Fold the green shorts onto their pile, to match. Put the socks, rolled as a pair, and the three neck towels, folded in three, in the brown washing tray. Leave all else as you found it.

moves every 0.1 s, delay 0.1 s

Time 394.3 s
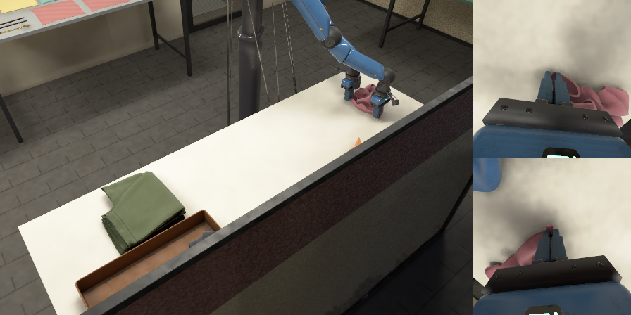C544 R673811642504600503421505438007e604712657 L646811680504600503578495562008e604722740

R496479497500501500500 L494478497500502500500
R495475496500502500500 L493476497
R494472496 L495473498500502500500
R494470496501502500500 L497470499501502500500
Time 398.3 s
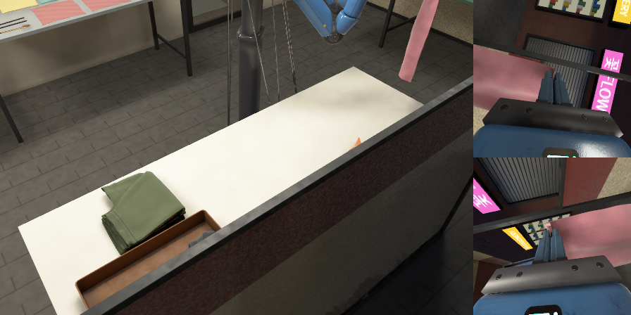C544 R690646642592518466483598506005e608710664 L707646687592518465517402493006e627707731

L500500500499500499495
hold
L499499501500500500500
R500499501
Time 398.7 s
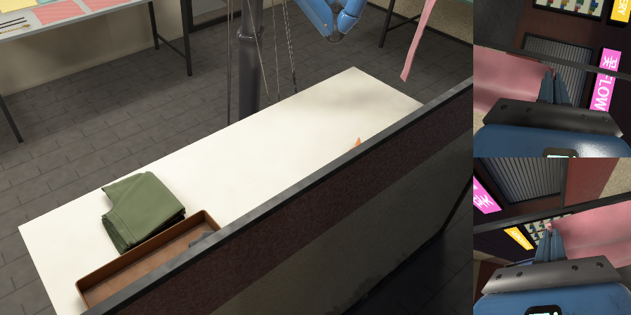C544 R690645642592517466484598506005e608710664 L707645686592517465516401494006e628707731

hold
L500500500
hold
hold
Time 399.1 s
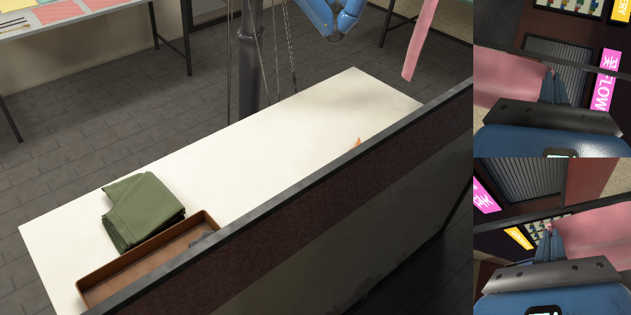C544 R691645642592517466484598506005e609709665 L707645687592517465516401494004e628707731

hold
hold
hold
L499499500
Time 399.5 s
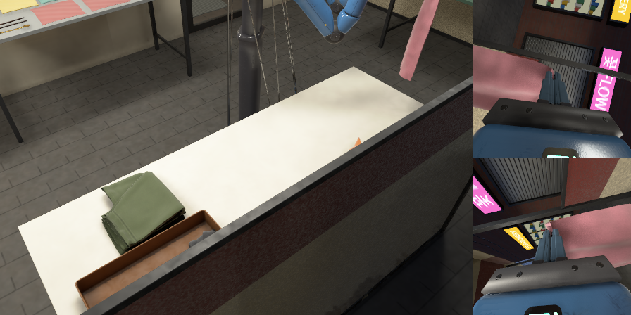C544 R691645642592517466484598506005e609709665 L707645687592517465516401494004e628707731

hold
hold
hold
hold
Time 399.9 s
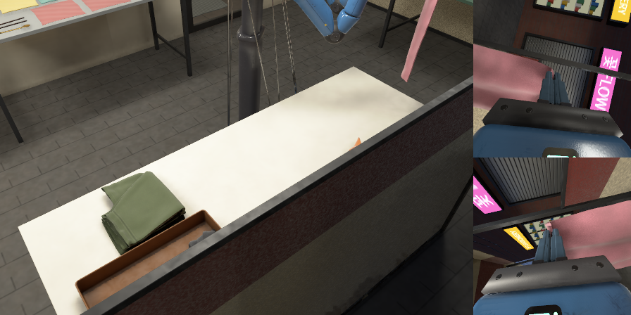C544 R691645642592517466484598506005e609709665 L707645686592517465516401494004e628707731

hold
B496497497
B489493491
B480487484
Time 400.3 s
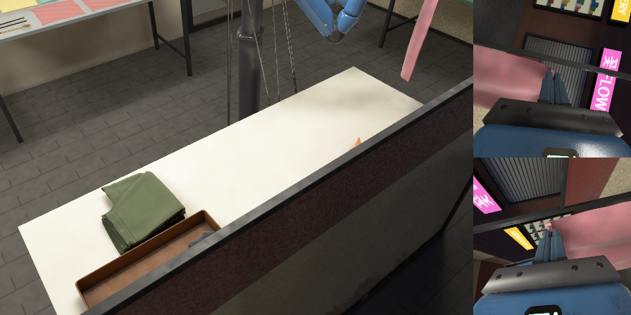C544 R690645641592518465483598506005e608709664 L707645686592517465516402494004e627706730

L493497498 B472482477
B465478472
R491497497 B460475468
B457473466
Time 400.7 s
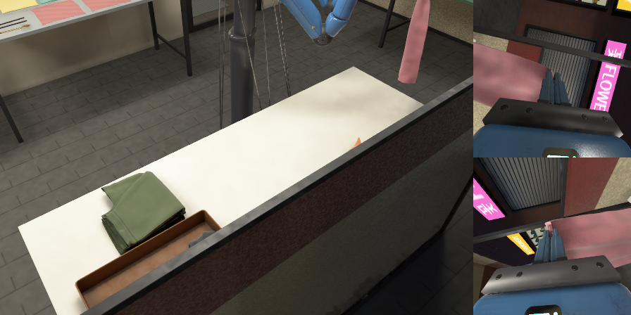C544 R672645629590518459484598507005e590709657 L692645672589517459516402493004e614707722

B456473464
B457474465
B459475467
B462476470
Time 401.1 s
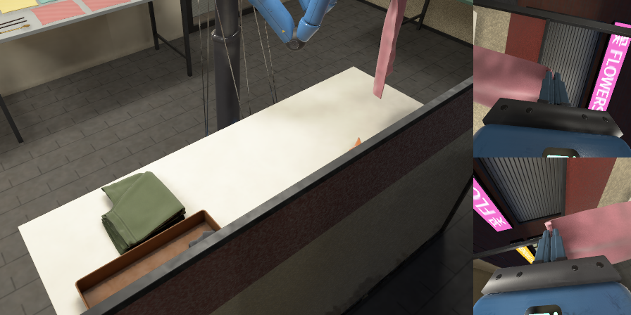C544 R637645610585517450485598509005e561710647 L661645652585517450514401491004e591707709

B468480474
B476484479
B484489486
B492495493
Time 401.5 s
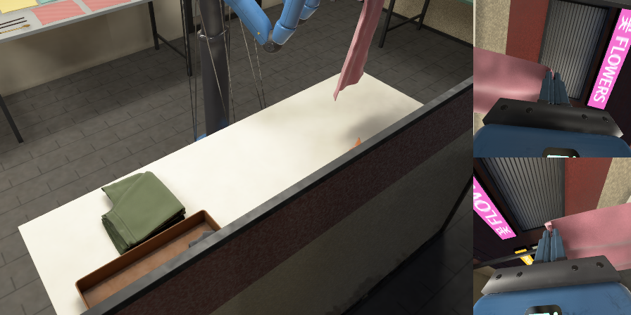C544 R610644600581517444486599510005e538710643 L637644639580517443513401490004e573707702

B497496496
B499490492
B497481486
B495473479
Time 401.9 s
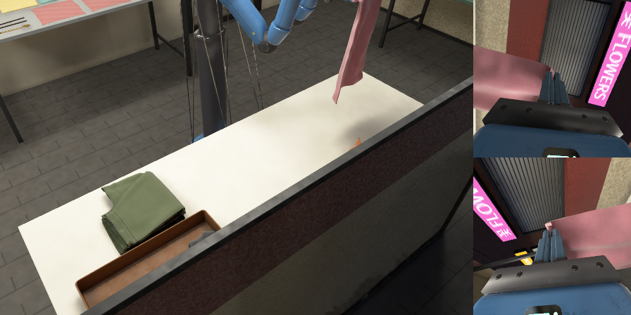C544 R606645597579517442485598510005e532710640 L635645635579517441514401490004e569707699

B493465472
B492459467
B491455464
B490452461
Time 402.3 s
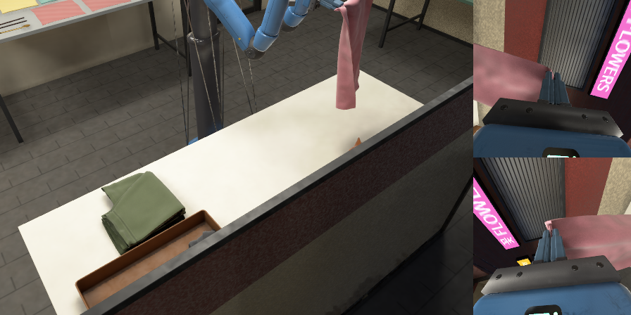C544 R584645577574517435487598511005e516710627 L616645613574517435513401489004e557707682

B490451460
B490452461
B490454462
B491456464
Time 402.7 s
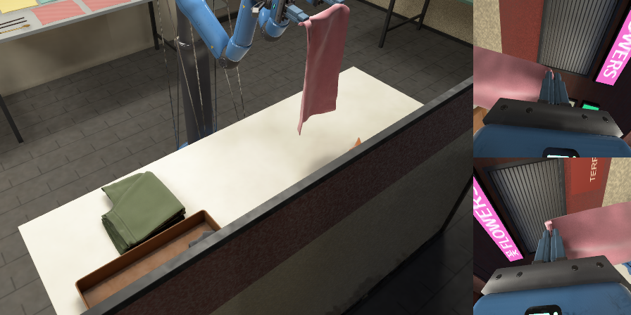C544 R552645551566517427488598513005e489710609 L587645583566517426511401487004e537707659

B492461469
B494468474
B495476480
B497484487
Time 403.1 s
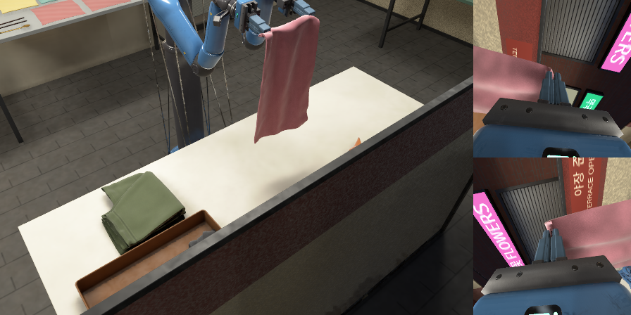C544 R521645533559517421490598514005e466710598 L559645561558517421510401486004e518707643

B499493494
hold
hold
hold
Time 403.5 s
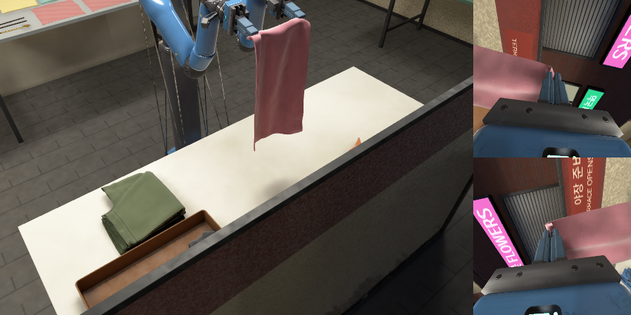C544 R514645530557517420490598514005e460710595 L553645557556517419510401486004e513707639

hold
hold
hold
hold
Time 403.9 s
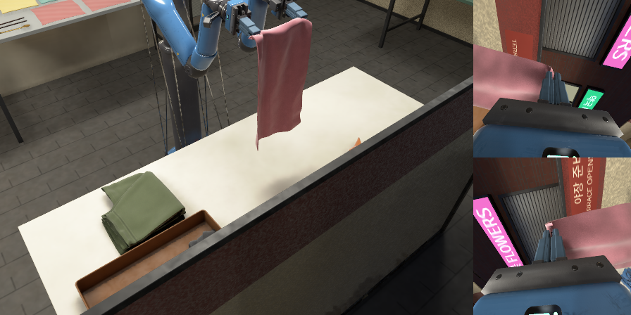C544 R515645530557517420490598514005e460710595 L554645558556517419510401486004e514707639

hold
hold
hold
hold
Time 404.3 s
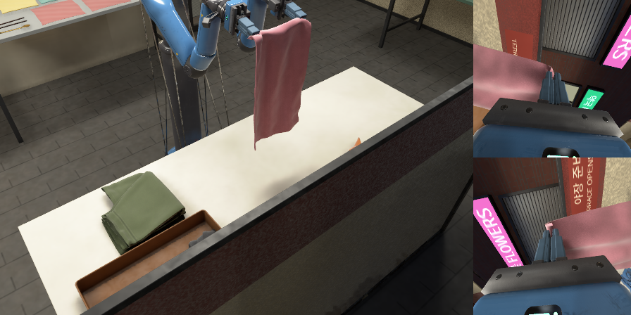C544 R515645530557517420490598514005e460710595 L554645558556517419510401486004e513707639

hold
hold
hold
hold
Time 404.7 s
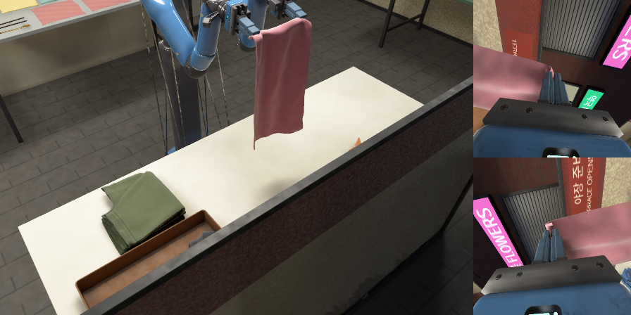C544 R515645530557517420490598514005e460710595 L554645557556517419510401486004e513707639

hold
hold
hold
hold
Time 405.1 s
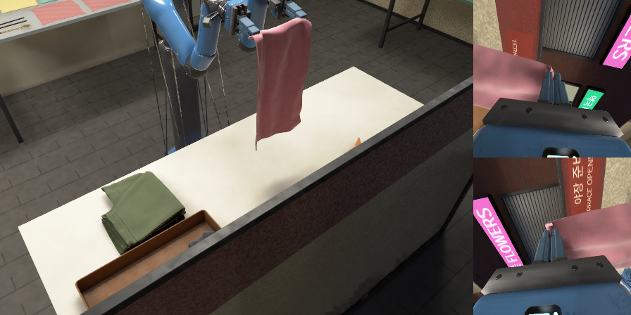C544 R515645530557517420490598514005e460710595 L554645558556517419510401486004e513707639

hold
hold
hold
hold
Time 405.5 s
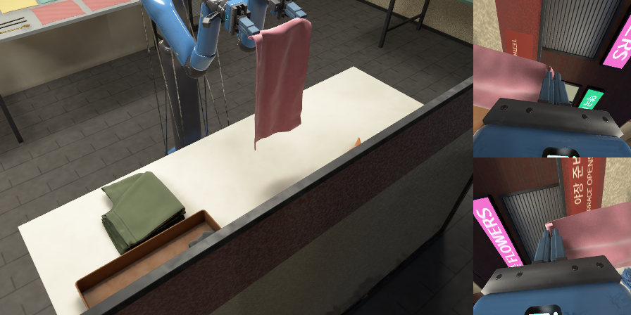C544 R515645530557517420490598514005e460710595 L554645557556517419510401486004e513707639

hold
hold
hold
hold
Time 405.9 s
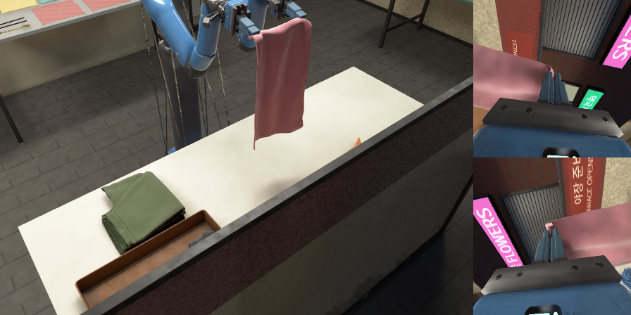C544 R515645530557517420490598514005e460710595 L554645558556517419510401486004e513707639

hold
hold
hold
hold
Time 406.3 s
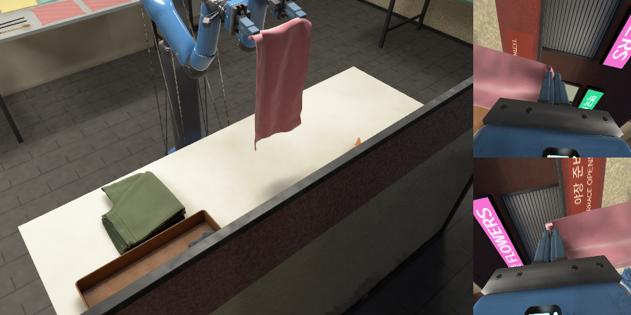C544 R515645530557517420490598514005e460710595 L554645558556517419510401486004e513707639

hold
hold
hold
hold
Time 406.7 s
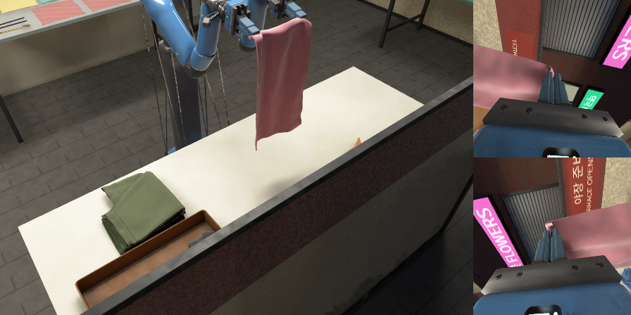C544 R515645530557517420490598514005e460710595 L554645558556517419510401486004e513707639

hold
hold
hold
hold
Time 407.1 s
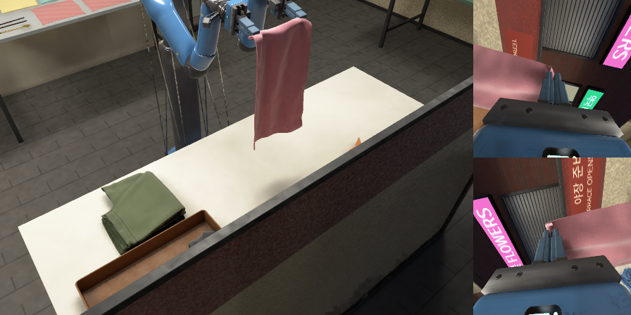C544 R515645530557517420490598514005e460710595 L554645558556517419510401486004e513707639

R507503497 L507503498
R515506493501499500500 L514506495501499500500
R520508490501499501500 L519509493501499501500
R521510489501499501500 L520510492501499501500
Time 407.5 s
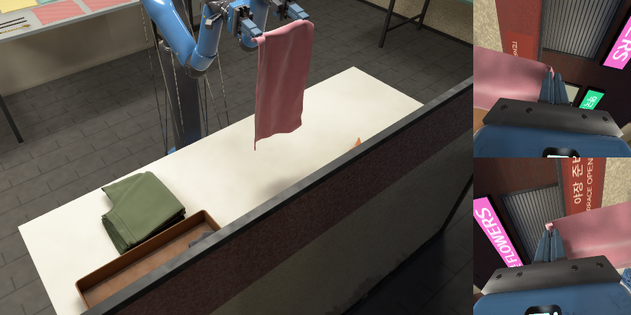C544 R518646529557518420490598515005e461709595 L557646557557517420510402486004e515707640

R521512490 L520512492501499501500
R521513490501499501500 L520513492501499501500
R521515489501498501500 L520515492501498501500
R521516489501498500500 L520517491502498501500
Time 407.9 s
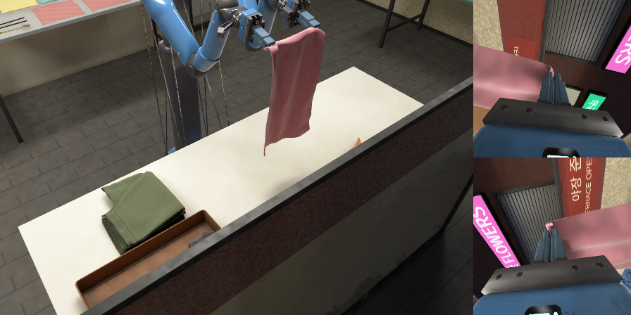C544 R528652524558520421488598516005e462709595 L566651553558520421512402484004e519707641

R521519489501499501500 L519519491502498501500
R521521489501498501500 L519521490
R520523489502498501500 L519524491502498501500
R518526490502498501500 L517526491502498501500
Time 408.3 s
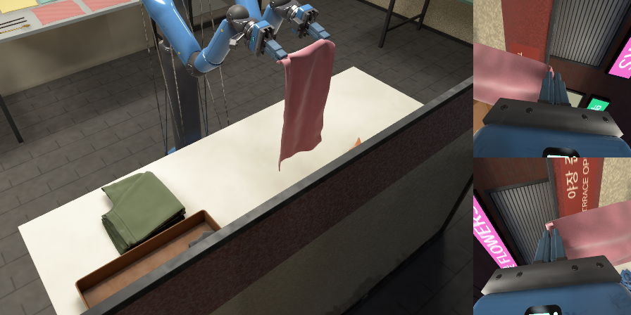C544 R537660519560522423486598517005e462708595 L575660548560522423514402483004e521707643

R516529490502499502500 L515529490502499502500
R513533489503500502500 L514533489503500503500
R511538488504500503500 L511538488504500503500
R509542487504500503500 L509542488505500503500
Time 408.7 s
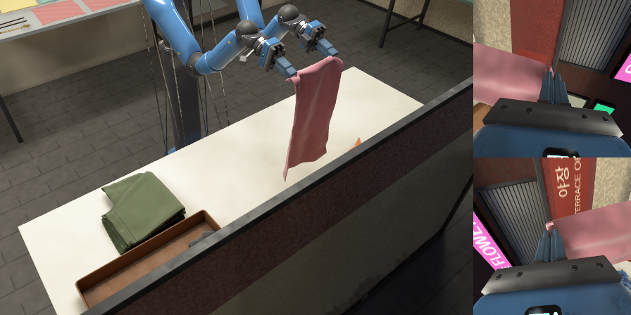C544 R545673514560527425483596521005e462709596 L582673544560527425517404480004e523708644

R505542491505500504500 L505542491505500504500
R500541497506500505500 L500540497506500505500
R491538509507500506500 L491538510508500506500
R483536522509500507500 L483536521509500507500
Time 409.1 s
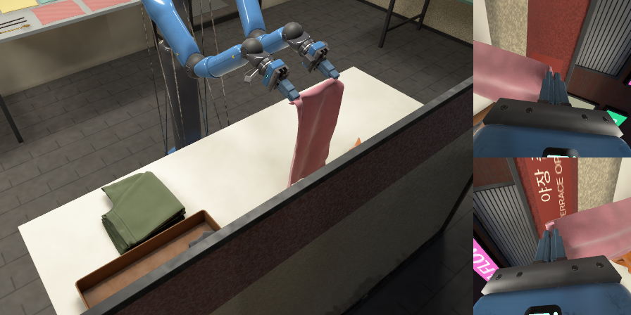C544 R547692509558536427477593528005e459710596 L585692540559536427522407472004e523710646

R477534531510500507500 L477535530510500508500
R474533533509500508500 L473533533510500508500
R474532532509500508500 L473533532509500508500
R475532530509500507500 L475533530509500508500
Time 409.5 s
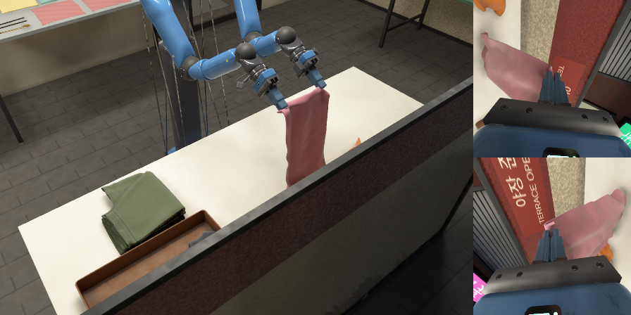C544 R538707521553552433467586540005e453717603 L576707551554551433532414460004e518717655

R476532529509500507500 L477532529509500507500
R476532529509500507500 L476531529509500507500
R475530531509500507500 L475530530509500507500
R475529532509500507500 L475529532509500507500
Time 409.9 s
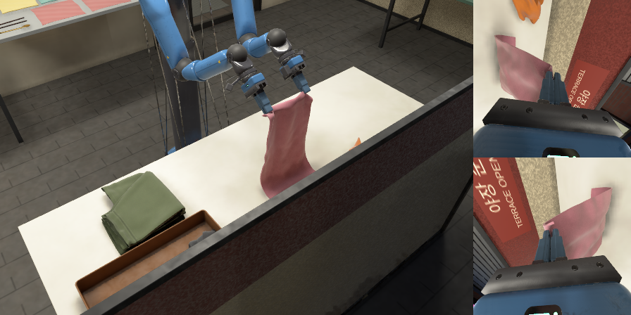C544 R527722534547565441459576551005e444723611 L565722564548565441541424449004e513723664

R475528532508500507500 L475528532509500507500
R475528531508500507500 L474528531509500507500
R475528530509500507500 L475528530509500507500
R476527530509500507500 L476527530508500507500
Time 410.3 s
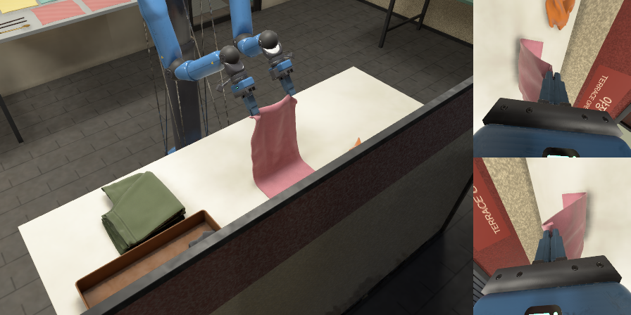C544 R516734548540577450452564559005e435727618 L554734578540577450548436440003e508727674

R476526529508500506500 L477527529508500507500
R477526529508500506500 L477526528508500507500
R477525528508500506500 L477525528508500506500
R478524527507500506500 L478523528508500506500
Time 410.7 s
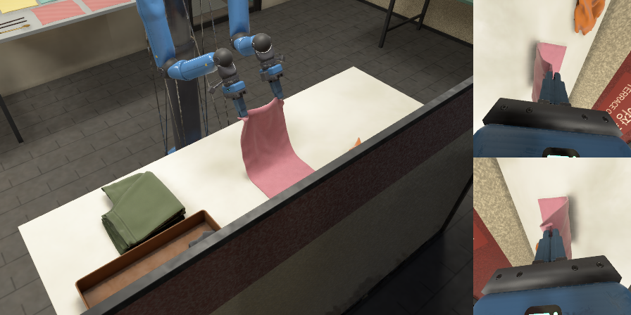C544 R506746561533586460446552567005e427729625 L543746591532586460554448433003e504729684

R479523527507500506500 L478522527508500506500
R479521526507500506500 L479521525507500506500
R480519524507500506500 L480520524507500506500
R481518524507500505500 L481518524506500505500
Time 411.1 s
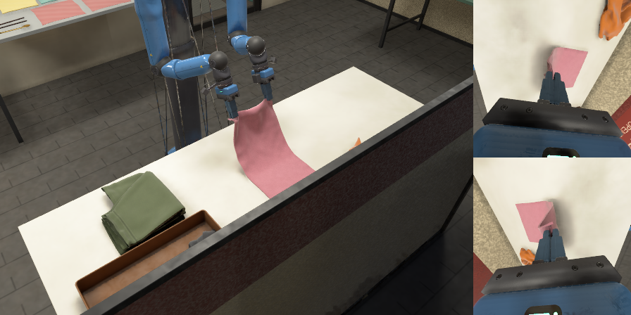C544 R496756573525592469442540572005e418730630 L534756603525592469558461428003e501730693

R482516523506500504500 L482517523506500505500
R482515522505500504500 L482515522506500505500
R483513521505500504500 L483513521505500504500
R484512519505500504500 L484512520504500504500
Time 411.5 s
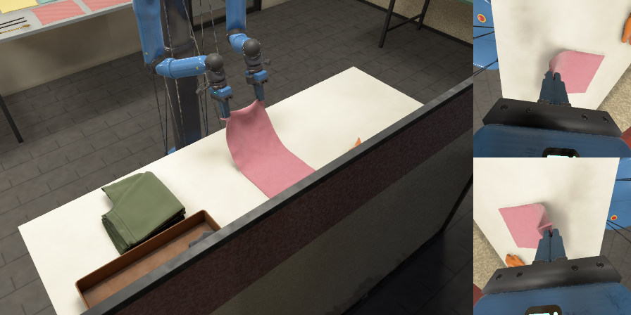C544 R488764583518596477440529575005e411730635 L526764613518596478560471425003e500730701

R485511518504500504500 L485511518504500504500
R486510517504500503500 L486510517504500503500
R488508516504500503500 L488508515504500503500
R489507514503500503500 L489507514503500503500
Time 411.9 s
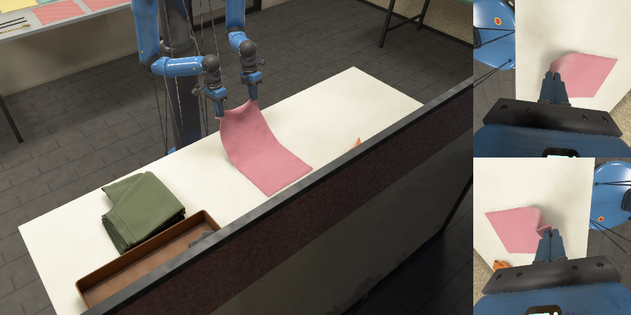C544 R482769591513598484439521576005e406730638 L519769621513598483561479424003e499730708

R494504508 L494504508502500502500
R498501502 L498501503
hold
hold
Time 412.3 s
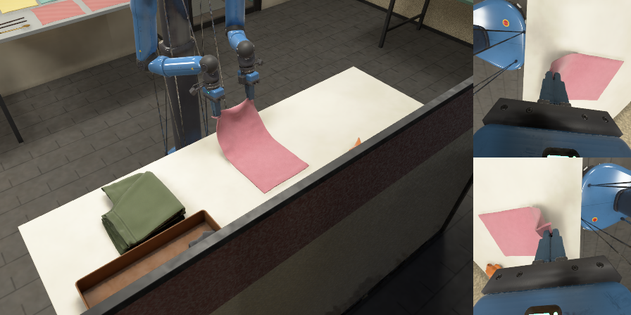C544 R479770595511598486438518577005e403729639 L516770625511598486562482424003e498730710

hold
hold
hold
hold
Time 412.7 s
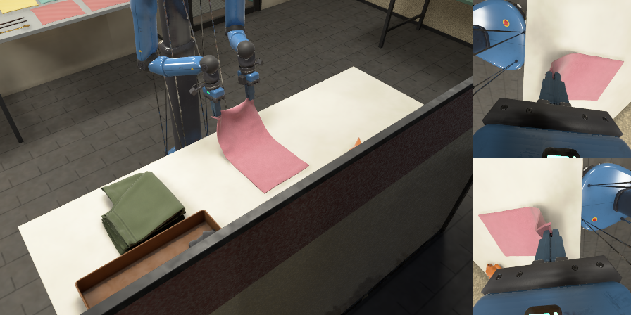C544 R479770595511598486438517577005e403729639 L516771625511598486562483423003e498730710

hold
R502503496501500500500 L503503496501500501500
R505507491502500501500 L506507492502500501500
R507509488502500501500 L508509489502500501500
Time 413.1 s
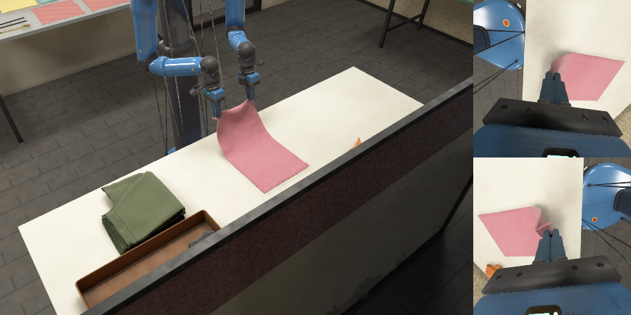C544 R479772594510599487438517577005e404729638 L517771624510599487562484423003e499730709

R509510487502499502500 L510510487502500502500
R510511485502500502500 L511511486503500502500
R511512483503500502500 L512512485503500502500
R512513482503500502500 L514512483503500502500
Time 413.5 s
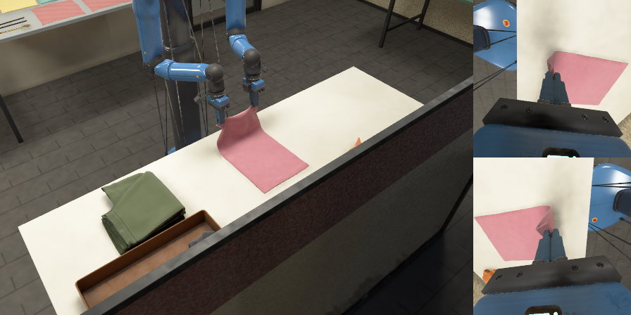C544 R483776587508599491438512577005e411730635 L521776618508599491562488423003e500730702

R513513481503500503500 L516513482504500503500
R514513480504500503500 L516514481504500503500
R516513479504500503500 L517514480504500503500
R516514479504500503500 L518514481504500503500
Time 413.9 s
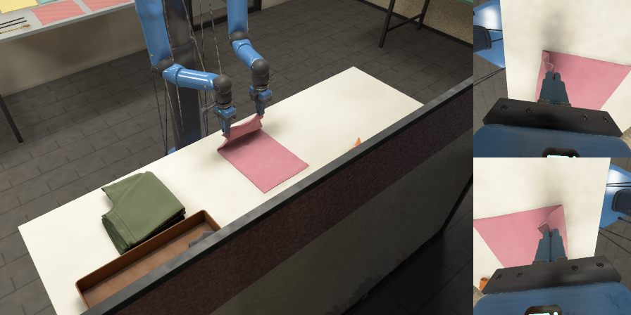C544 R489783579504600497437505578005e421730628 L528783610503600496563495422003e503730690

R515516480504500504500 L517515482504500503500
R514518480504500504500 L516518482504500503500
R514519481504500503500 L515519483505500503500
R512520483503500503500 L514520485505500503500
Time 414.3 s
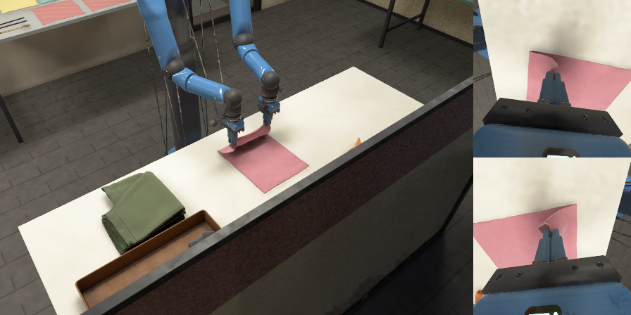C544 R496790570498600504437496578005e433728618 L535790601498600503563503422003e508727676

R510520485503500504500 L512520486504500503500
R509520488503500503500 L510520489504500503500
R508520490503500503500 L508520491504500503500
R505519493503500503500 L506519493503500502500
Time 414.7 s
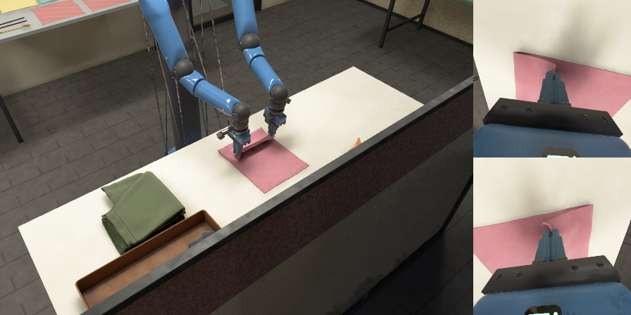C544 R501799564493599509438489577005e444723609 L540799595492599509562512423003e515722663

R504517494502500502495 L505517495502500502500
R503515496502500502500 L504515497502500502500
R502513497 L503513498502500501500
R501508498 L501508499
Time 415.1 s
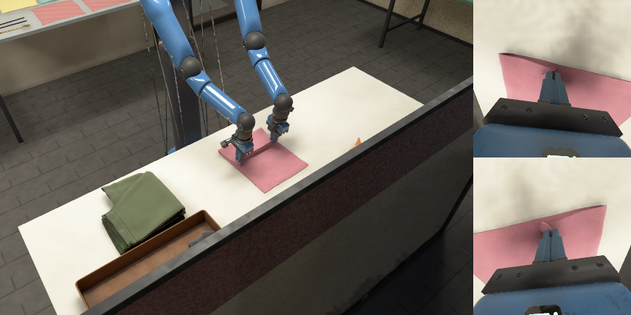C544 R503807562490599514438483577004e452717601 L542807593489599513562517423003e520715653

R499503500500500500500 L500502500501500500500
hold
hold
R499501500500500501500
